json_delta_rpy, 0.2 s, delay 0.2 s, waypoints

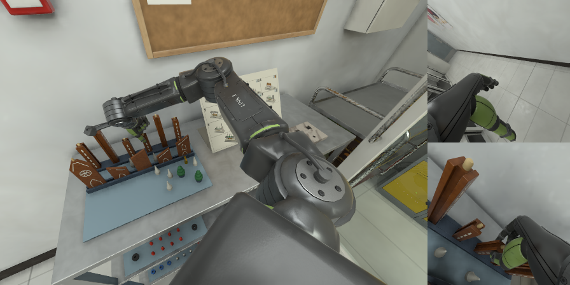R 598 -265 103, -10 -18 -98, 90 -44 -1, 10, tips 15 28 124, 15 62 125, 7 44 68, -10 40 60, -21 40 54. L 270 483 255, 0 0 -100, -85 -53 -1, 96, tips 15 12 123, 21 -106 124, 4 -106 125, -13 -107 122, -28 -104 102. Base. Head -52 46. Camera 70 -63 566, 43 -55 -72, -79 -61 0

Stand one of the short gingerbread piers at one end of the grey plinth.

{"right": {"position": {"x": -0.1, "y": -0.4, "z": 26.5}, "rotation": {"roll": 0.1, "pitch": 0.0, "yaw": 0.0}, "grip": 0.00, "thumb": {"thumb_x": 0.7, "thumb_y": 12.6, "thumb_z": -3.4}, "index": {"index_x": 1.9, "index_y": -12.7, "index_z": -3.9}, "middle": {"middle_x": 0.0, "middle_y": 0.0, "middle_z": -2.6}, "ring": {"ring_x": 0.0, "ring_y": 1.0, "ring_z": -2.5}, "little": {"little_x": -0.1, "little_y": 1.0, "little_z": -2.4}}, "left": {"position": {"x": -0.8, "y": -0.4, "z": 0.3}, "rotation": {"roll": 0.2, "pitch": 0.0, "yaw": -0.1}}, "base": {"forward": -0.1, "left": 0.0, "turn_left": 0.0}, "head": {"pan": 0.6, "tilt": 0.0}}
